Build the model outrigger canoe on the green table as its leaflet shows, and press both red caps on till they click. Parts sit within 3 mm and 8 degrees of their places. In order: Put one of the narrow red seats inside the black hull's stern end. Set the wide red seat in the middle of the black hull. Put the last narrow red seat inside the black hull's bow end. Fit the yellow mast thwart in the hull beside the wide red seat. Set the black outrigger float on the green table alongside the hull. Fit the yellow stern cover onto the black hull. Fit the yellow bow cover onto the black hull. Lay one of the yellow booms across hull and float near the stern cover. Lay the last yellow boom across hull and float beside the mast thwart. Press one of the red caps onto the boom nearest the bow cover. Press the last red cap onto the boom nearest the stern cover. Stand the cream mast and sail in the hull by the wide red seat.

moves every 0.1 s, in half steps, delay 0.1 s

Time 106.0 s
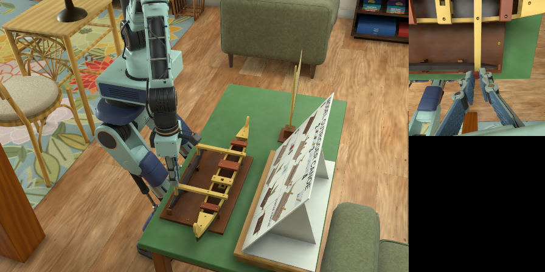C540 R466721471501600498490498400013e461583527

R501502504
R500498502
R500496500
R498494500
R498494499
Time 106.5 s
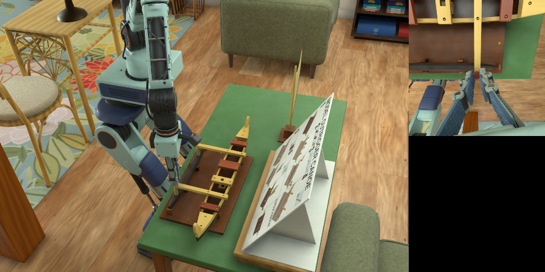C540 R466721471501600500491500400013e461583526

hold
hold
hold
R500502500500502502500
R498502500
R498502500
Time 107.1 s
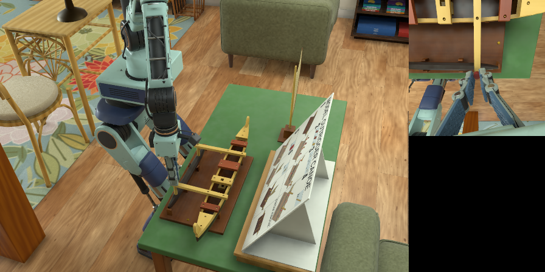C540 R466721470501600500490500401013e461583526

R498502500500500500512
hold
hold
hold
hold
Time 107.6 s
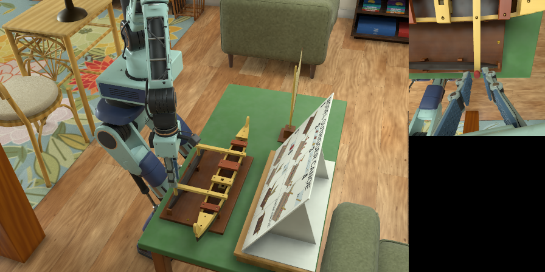C540 R465721470501600500490500401025e461583526

hold
R500488500
R500478500
R503474505
R510480514500502500500
R520476532500504502500
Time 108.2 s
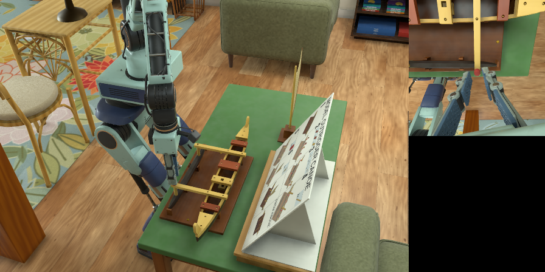C540 R466717471501600500490500401025e460582529

R531470550500506502500
R542466570500510500500
R548466587500512500506
R549474601500514500500
R549488609502518500509
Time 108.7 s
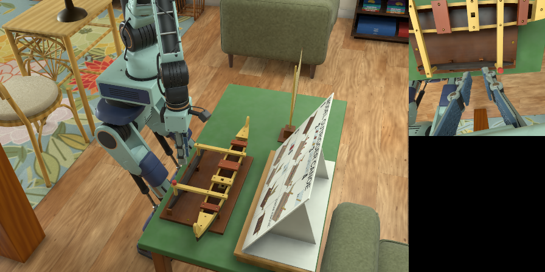C540 R474709486500600499483499402025e461574543

R547508610502518500500
R549526609502518500500
R556538604502518500500
R563544596502516500500
R569546590502510500500
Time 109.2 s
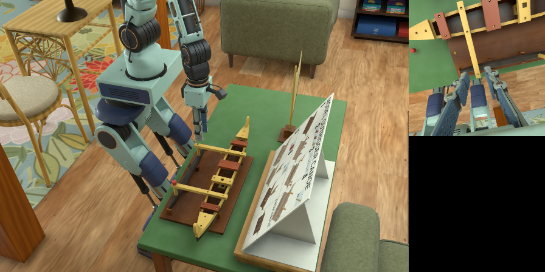C540 R488713516500600499467499406034e462570557

R575544589501506498500
R581544585501504498500
R581542579
R577538572
R569534562e557530529
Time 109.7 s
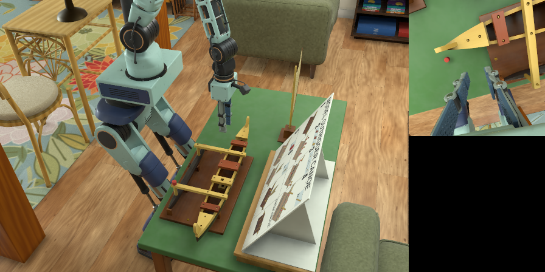C540 R508725539499600500461499408034e479576563

R555528548
R541522533
R523516517
R510514508
R503508503
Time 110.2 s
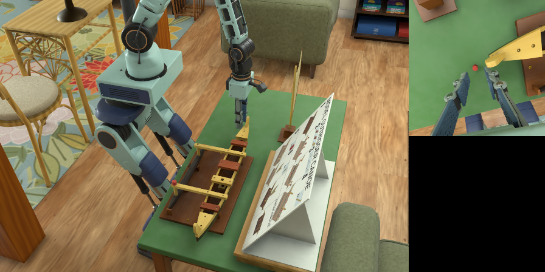C540 R521732551500600500461500408034e491582569

hold
hold
R500510498
R498522499
R500532500
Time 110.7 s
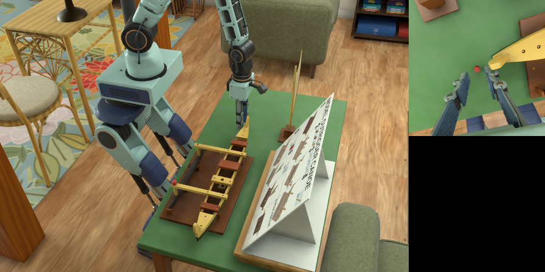C540 R521734551500600500461500408034e492583568

R500538500498500499500
R500536500
R500526500
R500514500
hold
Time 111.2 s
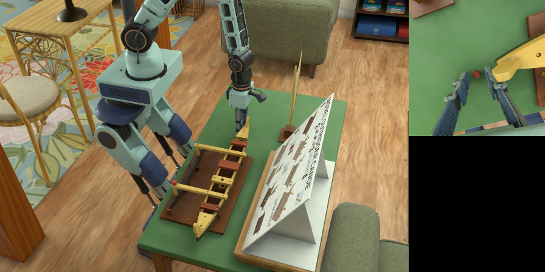C540 R521743551500600499461499408034e498589565

hold
R500500500502500500466
hold
R500500500500500500500
hold
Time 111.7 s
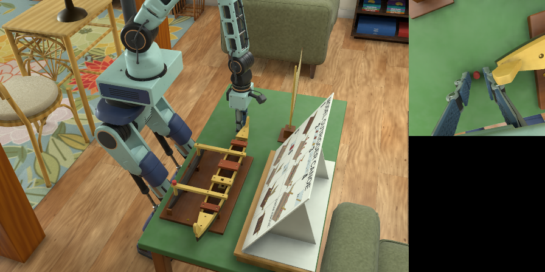C540 R521743551501600500461500408023e498590564

hold
hold
hold
hold
R500490500
R498480499
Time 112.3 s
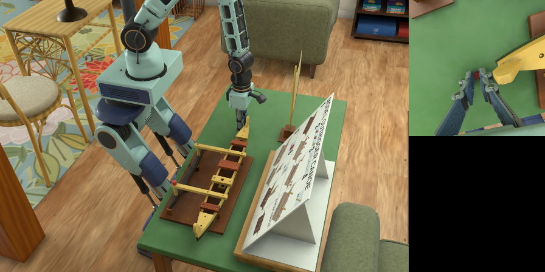C540 R521743551501600500461500408013e499590564

R489470490500498500500
R477464483500494502500
R465450474500490502500
R454436464500486500500
R443424452500480500500
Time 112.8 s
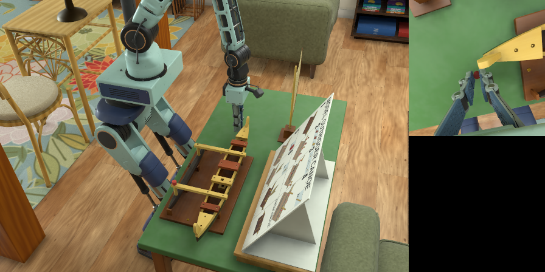C540 R517734548500600500465500406013e490582564

R435418444500476502500
R430420439501476504500
R428428433501478504500
R429440429500482502500
R431454428500488502500
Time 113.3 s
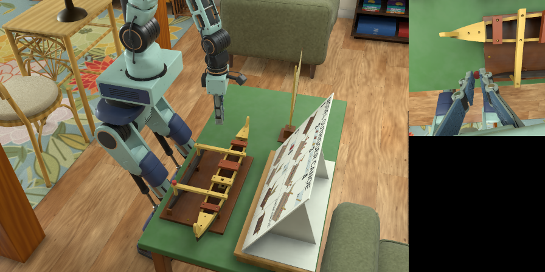C540 R499713532501600501485501401013e463569563

R439478435
R449504444499498502500
R463524460
R475532473
R489532488
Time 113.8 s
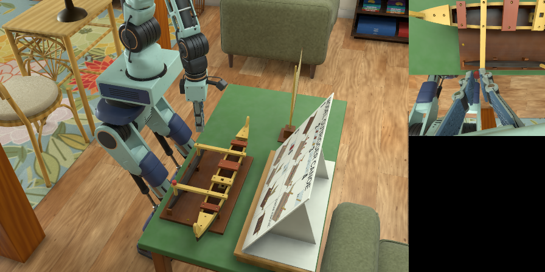C540 R484709517500600501491501400013e457568559

R495528497
R498516500
hold
hold
hold
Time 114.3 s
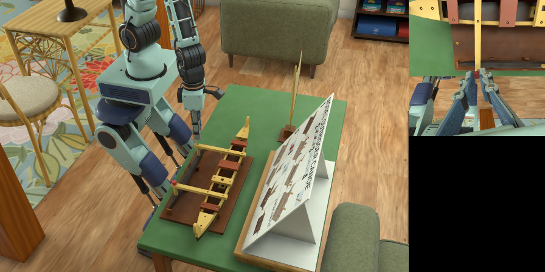C540 R483715515500600500490500400013e461570555

hold
R500506498
R497514497
R497518497
R500518500
R500518500
R500516500
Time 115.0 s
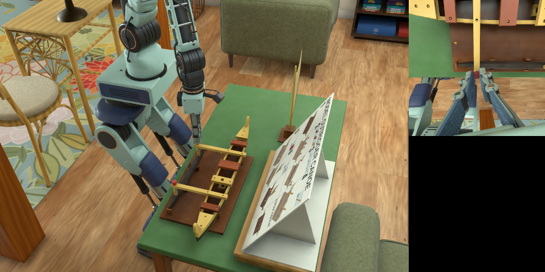C540 R482718515500600501490501400013e463572552

R500512498
R499508496
R499506494
R498508492
R498510490
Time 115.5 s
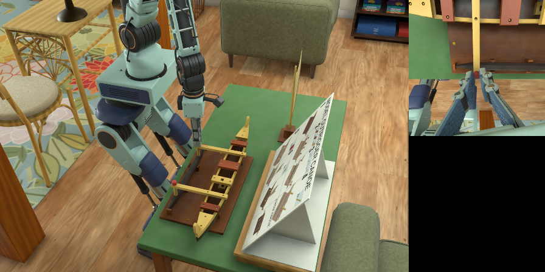C540 R482721514500600501490501400013e465573549

R497512488
hold
R497508488
R498504492
R501500496
